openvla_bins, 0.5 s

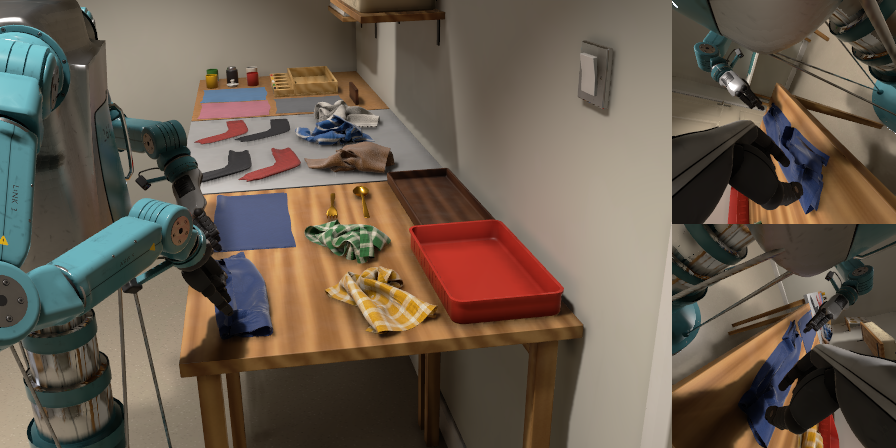R -177 124 1200, 49 77 40, -19 -35 92, 15, tips 15 26 124, 15 68 125, 7 44 74. L -231 32 1439, 48 78 40, -20 -35 91, 15, tips 15 -26 124, 15 -68 126, 6 -43 74. Base. Camera 603, -3 -93 -37

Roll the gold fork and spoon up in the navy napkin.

120 132 129 115 105 187 39 128 128 128 128 128 128 128 128 128 119 134 125 116 106 186 38 128 128 128 128 128 128 128 128 128 128 128 128
